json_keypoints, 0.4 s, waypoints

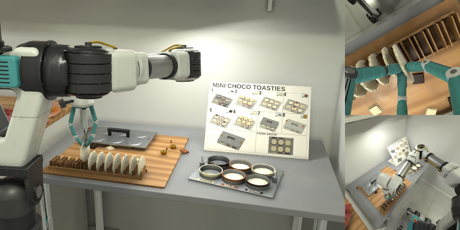R 446 -45 871, 0 0 -100, 91 41 0, 3, tips 0 -7 199, 9 5 200, -5 2 199. Base. Camera -795 -474 1421, 94 9 -32, 10 -100 1
{"arm": {"points": [445.9, -44.2, 991.5, 435.6, -49.3, 871.5, 456.4, -40.0, 871.5], "thumb": [0.0, -6.7, 199.1], "index": [9.1, 5.3, 200.0], "middle": [-5.5, 2.4, 199.3]}, "base": [0.0, 0.0, 0.000]}

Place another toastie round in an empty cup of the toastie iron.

{"arm": {"points": [453.2, -103.0, 1044.6, 442.5, -122.3, 926.2, 454.6, -106.5, 924.2], "thumb": [0.0, -2.9, 197.9], "index": [-0.9, -0.7, 196.1], "middle": [1.4, 1.8, 197.2]}, "base": [0.1, 0.0, 0.000]}
